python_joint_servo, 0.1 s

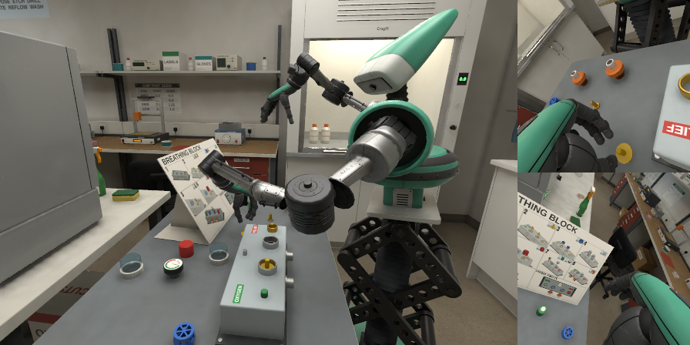R joints 121 19 -78 103 -99 100 -99, 429 40 357, 0 0 -100, 100 0 0, 96, tips 15 -12 123, 21 106 124, 4 106 125, -13 107 122, -28 104 102. L joints 45 61 -38 93 106 -95 -86, 420 289 63, -1 -1 -100, 34 94 -1, 20, tips 15 -29 125, 24 -64 126, 6 -64 126, -10 -40 66, -21 -39 60. Torso joints 270. Base. Camera 16 945 438, 46 -85 -28, -88 -48 1
right.servo_j([2.105, 0.339, -1.367, 1.795, -1.735, 1.743, -1.719])
right.gripper.move(0.096)
right.move_thumb(0.015, -0.012, 0.123)
right.move_index(0.021, 0.106, 0.124)
right.move_middle(0.004, 0.106, 0.125)
right.move_ring(-0.013, 0.107, 0.122)
right.move_little(-0.028, 0.104, 0.102)
left.servo_j([0.782, 1.073, -0.657, 1.628, 1.851, -1.659, -1.506])
left.gripper.move(0.020)
left.move_thumb(0.015, -0.029, 0.125)
left.move_index(0.024, -0.064, 0.126)
left.move_middle(0.006, -0.064, 0.126)
left.move_ring(-0.010, -0.040, 0.066)
left.move_little(-0.021, -0.039, 0.060)
torso.move(0.270)
base.move(0.000, 0.000, 0.000)

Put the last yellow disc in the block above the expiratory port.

left.servo_j([0.749, 1.062, -0.669, 1.608, 1.828, -1.627, -1.541])
